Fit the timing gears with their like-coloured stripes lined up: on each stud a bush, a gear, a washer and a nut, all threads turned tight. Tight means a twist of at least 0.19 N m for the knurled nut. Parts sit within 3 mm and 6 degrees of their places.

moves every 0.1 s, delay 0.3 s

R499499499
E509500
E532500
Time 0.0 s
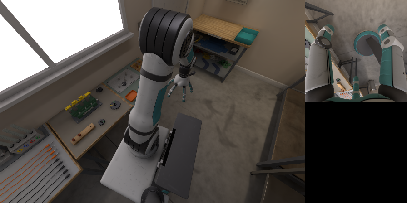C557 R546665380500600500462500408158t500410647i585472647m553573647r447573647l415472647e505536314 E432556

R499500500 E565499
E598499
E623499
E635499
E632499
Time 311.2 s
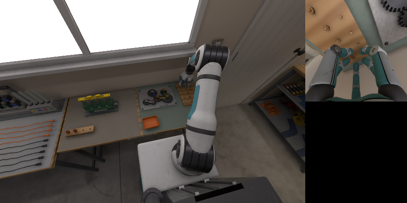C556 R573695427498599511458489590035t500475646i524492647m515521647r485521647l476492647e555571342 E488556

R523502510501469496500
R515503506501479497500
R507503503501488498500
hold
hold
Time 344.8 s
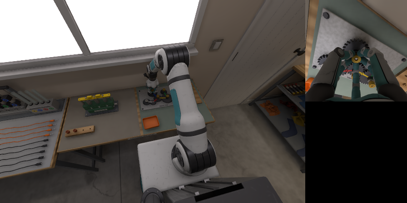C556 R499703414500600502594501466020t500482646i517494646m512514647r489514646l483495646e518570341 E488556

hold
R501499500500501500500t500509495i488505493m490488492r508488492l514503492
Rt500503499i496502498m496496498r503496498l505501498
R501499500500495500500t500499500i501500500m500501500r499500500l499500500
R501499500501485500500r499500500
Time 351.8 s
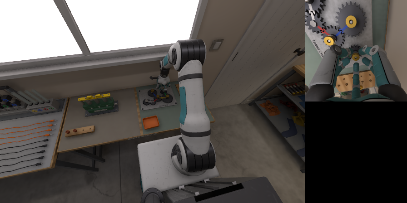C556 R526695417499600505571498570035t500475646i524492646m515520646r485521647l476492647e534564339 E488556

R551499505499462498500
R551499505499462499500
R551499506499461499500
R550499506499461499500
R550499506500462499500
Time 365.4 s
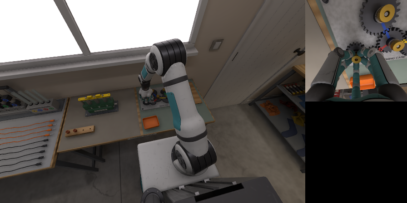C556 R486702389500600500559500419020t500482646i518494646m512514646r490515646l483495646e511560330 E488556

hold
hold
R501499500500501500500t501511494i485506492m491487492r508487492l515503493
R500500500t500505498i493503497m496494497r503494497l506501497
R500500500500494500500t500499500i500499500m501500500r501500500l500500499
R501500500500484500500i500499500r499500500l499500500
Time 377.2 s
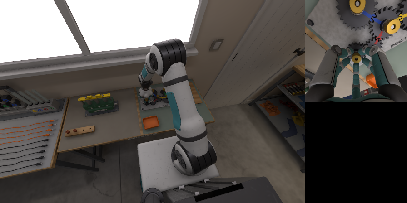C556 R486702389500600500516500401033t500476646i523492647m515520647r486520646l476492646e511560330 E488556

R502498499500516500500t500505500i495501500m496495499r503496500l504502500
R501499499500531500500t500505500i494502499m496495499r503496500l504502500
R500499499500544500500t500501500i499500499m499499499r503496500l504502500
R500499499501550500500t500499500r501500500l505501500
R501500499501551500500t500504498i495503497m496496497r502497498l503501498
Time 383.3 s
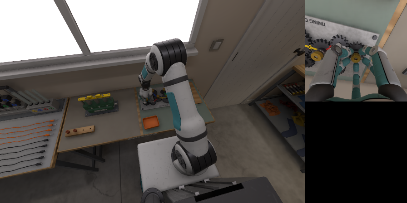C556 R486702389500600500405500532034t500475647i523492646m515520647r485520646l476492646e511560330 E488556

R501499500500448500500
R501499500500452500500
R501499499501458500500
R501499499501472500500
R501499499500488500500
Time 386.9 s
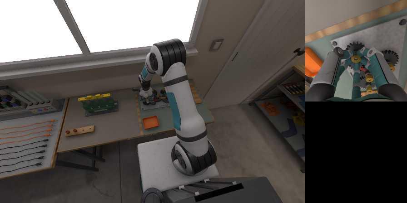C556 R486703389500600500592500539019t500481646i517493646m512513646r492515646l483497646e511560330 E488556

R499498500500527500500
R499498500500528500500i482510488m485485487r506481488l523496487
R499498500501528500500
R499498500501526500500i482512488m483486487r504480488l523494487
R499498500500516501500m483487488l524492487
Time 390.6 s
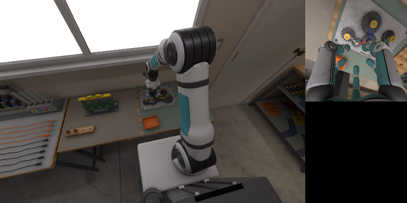C556 R504676388500600501597501474060t500462647i536488647m523531647r478531647l464488647e525543315 E488556

R553499496500496500500
R554500496500496500500
R552500497500497499500
R548501497500497499500
R538503497500497499500
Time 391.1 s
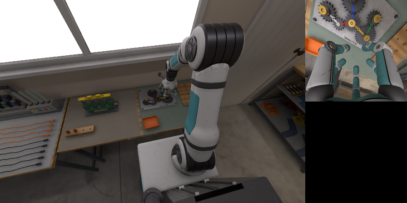C556 R534675385499600501598501482060t500462647i536488647m523531647r478531647l464488647e536541313 E488556

R524504497500498499500
R512503498
hold
hold
hold
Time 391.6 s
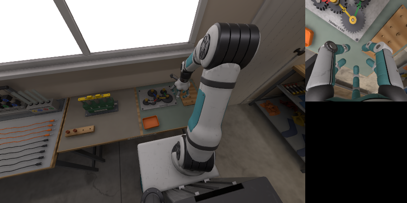C556 R551677384500600501599500486060t500462647i536488647m523531647r478531647l464488647e542541313 E488556

hold
hold
R500500499
hold
hold
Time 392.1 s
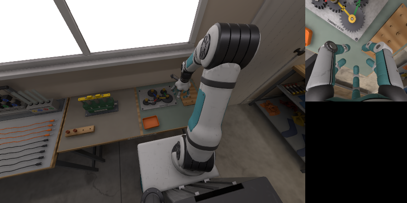C556 R551677384500600501599500486060t500462647i536488647m523531647r478531647l464488647e542541313 E488556

R500499499
hold
hold
hold
hold
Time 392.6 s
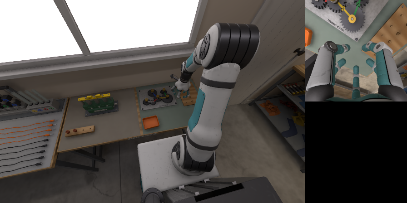C556 R551677384500600501599500486060t500462647i536488647m523531647r478531647l464488647e542542313 E488556

done
